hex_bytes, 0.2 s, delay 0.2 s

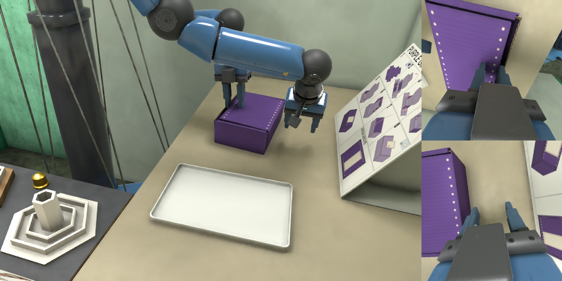R 263 416 751, 15 88 45, 95 0 -32, 60. L 86 398 836, 13 99 -5, -92 14 38, 30. Base. Camera 483, 2 54 84, 100 -4 0

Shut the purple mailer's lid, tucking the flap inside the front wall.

8008008008008008005D48017F37F770281A802AF3800800800
